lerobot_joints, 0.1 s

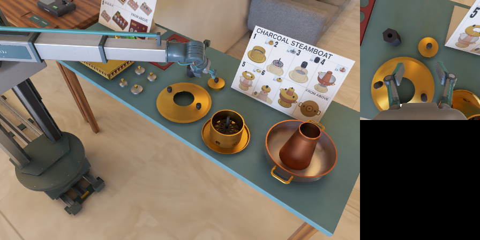R joints -35 88 231 207 30 -78 102, 763 623 126, -12 50 -86, 95 30 5, 74. Torso joints 660. Base. Camera 1271 -148 936, -41 48 -78, 78 63 -3
{"j1.pos": -34.5, "j2.pos": 88.2, "j3.pos": 230.9, "j4.pos": 207.4, "j5.pos": 29.6, "j6.pos": -77.6, "j7.pos": 102.5, "grip.pos": 77, "t1.pos": 659.8, "forward.pos": 0.0, "left.pos": 0.0, "turn_left.pos": 0.0}

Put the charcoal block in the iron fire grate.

{"j1.pos": -38.9, "j2.pos": 86.9, "j3.pos": 220.8, "j4.pos": 197.7, "j5.pos": 29.8, "j6.pos": -78.1, "j7.pos": 101.7, "grip.pos": 77, "t1.pos": 659.8, "forward.pos": 0.0, "left.pos": 0.0, "turn_left.pos": 0.0}
